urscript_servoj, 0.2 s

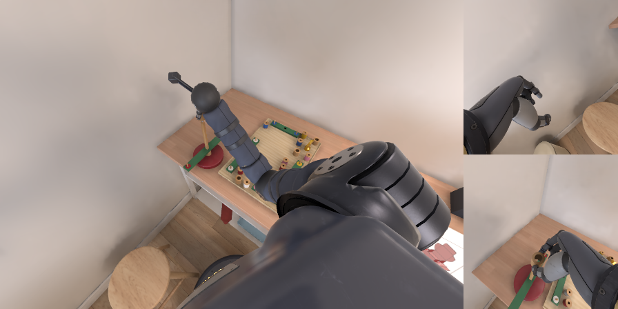R joints 23 12 -5 115 -13 -101 70, 574 -295 275, 38 19 -90, 43 -90 0, 13, tips 16 26 124, 16 65 125, 7 45 63, -11 43 56, -22 41 51. L joints 62 109 -110 135 -21 -27 102, 341 405 202, 26 0 -97, -97 0 -26, 26, tips 15 -18 124, 15 -75 126, 7 -44 74, -10 -40 66, -22 -39 60. Torso joints 825. Base. Head -40 54. Camera 106 -47 727, 45 -38 -81, -64 -77 0
servoj([0.4080, 0.2104, -0.0932, 1.9992, -0.2269, -1.7714, 1.2303]) # right
rq_move(219) # right
set_thumb([0.016, 0.026, 0.124]) # right
set_index([0.016, 0.065, 0.125]) # right
set_middle([0.007, 0.045, 0.063]) # right
set_ring([-0.011, 0.043, 0.056]) # right
set_little([-0.022, 0.041, 0.051]) # right
servoj([1.0773, 1.9108, -1.9206, 2.3602, -0.3630, -0.4731, 1.7834]) # left
rq_move(185) # left
set_thumb([0.015, -0.018, 0.124]) # left
set_index([0.015, -0.075, 0.126]) # left
set_middle([0.007, -0.044, 0.074]) # left
set_ring([-0.010, -0.040, 0.066]) # left
set_little([-0.022, -0.039, 0.060]) # left
set_torso([0.825])
set_base([0.000, 0.000, 0.0000])
set_head([-0.6983, 0.9417])

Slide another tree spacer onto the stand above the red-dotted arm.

servoj([0.3862, 0.2085, -0.0983, 1.9840, -0.2366, -1.7422, 1.2387]) # right
rq_move(255) # right
set_thumb([0.017, 0.040, 0.121]) # right
set_index([0.017, 0.052, 0.121]) # right
set_middle([0.007, 0.044, 0.063]) # right
set_ring([-0.010, 0.043, 0.056]) # right
set_little([-0.021, 0.041, 0.051]) # right
servoj([1.0769, 1.9101, -1.9200, 2.3598, -0.3621, -0.4733, 1.7831]) # left
set_thumb([0.015, -0.019, 0.124]) # left
set_middle([0.006, -0.044, 0.074]) # left
set_little([-0.021, -0.039, 0.060]) # left
set_base([0.000, 0.000, 0.0001])
set_head([-0.6963, 0.9412])
